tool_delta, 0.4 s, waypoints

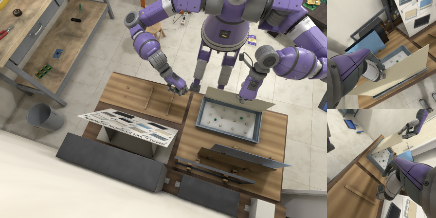R 13 887 452, -9 95 -30, 94 -1 -33, 17, tips 17 25 107, 17 69 108, 6 43 74, -10 40 66. L 307 801 388, 5 98 20, 31 -20 93, 0, tips 15 -40 124, 24 -53 126, 6 -53 125, -10 -43 56. Camera 1853, -6 92 38, 100 7 0

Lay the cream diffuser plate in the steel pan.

R500500500500500500499t500500500i500500500m500500500r500500500 L499466505489499500500t500500500i500499500m500499500r500500500
